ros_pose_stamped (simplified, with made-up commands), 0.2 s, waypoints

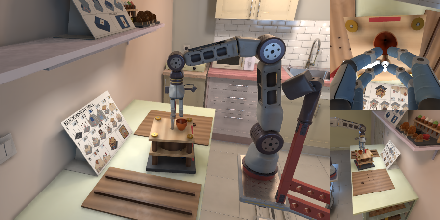R 734 73 266, -5 -1 -100, -18 98 0, 8, tips 19 -12 147, 18 12 147, -18 11 146, -18 -11 146. Base. Camera 552 1035 746, 22 -88 -43, -97 -25 1
pose: {position: {x: 0.7344, y: 0.0727, z: 0.2656}, orientation: {x: 0.090, y: -0.996, z: 0.004, w: 0.026}}
gripper: {position: 0.0078}
thumb: {thumb_x: 0.0188, thumb_y: -0.0117, thumb_z: 0.1467}
index: {index_x: 0.0184, index_y: 0.0121, index_z: 0.1465}
middle: {middle_x: -0.0184, middle_y: 0.0112, middle_z: 0.1462}
ring: {ring_x: -0.0184, ring_y: -0.0114, ring_z: 0.1462}
base: {forward: 0.0000, left: 0.0000, turn_left: 0.000}

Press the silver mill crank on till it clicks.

pose: {position: {x: 0.7344, y: 0.0727, z: 0.2593}, orientation: {x: 0.090, y: -0.996, z: 0.004, w: 0.026}}
gripper: {position: 0.0076}
thumb: {thumb_x: 0.0188, thumb_y: -0.0119, thumb_z: 0.1468}
index: {index_x: 0.0184, index_y: 0.0114, index_z: 0.1461}
middle: {middle_x: -0.0184, middle_y: 0.0118, middle_z: 0.1465}
ring: {ring_x: -0.0184, ring_y: -0.0117, ring_z: 0.1463}
base: {forward: 0.0000, left: -0.0001, turn_left: 0.000}
